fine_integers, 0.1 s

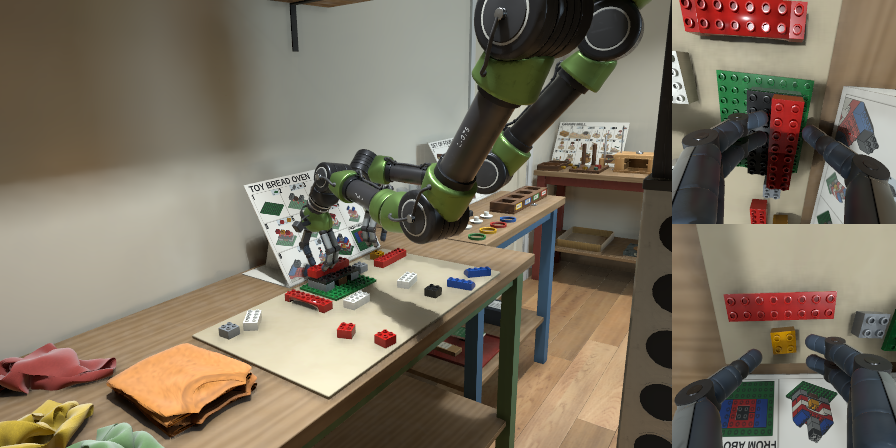R 662 -210 871, 0 2 -100, -8 100 2, 44, tips 0 -31 146, 12 30 147, -12 30 147. L 660 52 875, -4 0 -100, 100 -3 -4, 35, tips 0 27 145, 12 -25 147, -12 -25 147. Base. Camera -192 996 1317, 62 -74 -26, -77 -63 -4
66214,-21000,87114,1276,-31384,-237,4382,0,-3112,14560,1151,2975,14691,-1152,2983,14693,65993,5203,87530,-22356,-21603,465,3494,0,2740,14513,1152,-2454,14651,-1151,-2475,14675,0,0,0

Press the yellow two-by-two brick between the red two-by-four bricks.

66172,-20998,87134,1276,-31385,-232,4391,0,-3105,14565,1151,2949,14691,-1151,2957,14692,67387,5184,88905,-22505,-21656,288,4587,0,3158,14511,1152,-3058,14646,-1151,-3079,14670,23,9,3
